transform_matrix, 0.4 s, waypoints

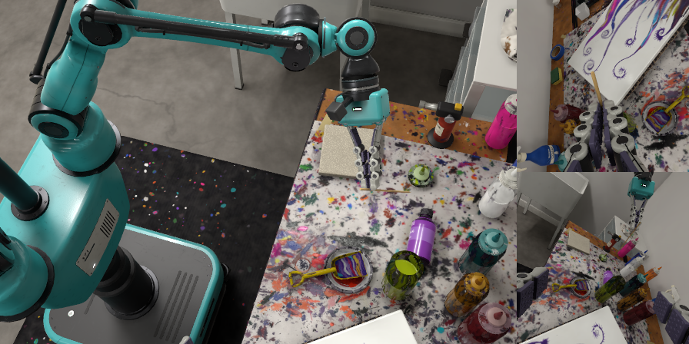R 563 -212 423, 23 90 -38, 91 -6 41, 116. L 716 157 386, 31 -66 -68, -92 -3 -39, 3. Camera 733 -314 1289, -21 42 -88, 95 31 -8
right matrix: -0.345 0.911 0.226 0.563 0.434 -0.058 0.899 -0.212 0.832 0.408 -0.375 0.423; gripper: 0.116
left matrix: -0.240 -0.920 0.310 0.716 -0.747 -0.029 -0.664 0.157 0.620 -0.391 -0.681 0.386; gripper: 0.003

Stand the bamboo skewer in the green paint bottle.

right matrix: -0.346 0.911 0.226 0.563 0.434 -0.058 0.899 -0.213 0.832 0.409 -0.375 0.423
left matrix: 0.118 -0.869 0.481 0.788 -0.513 -0.468 -0.720 0.121 0.850 -0.162 -0.501 0.454; gripper: 0.000
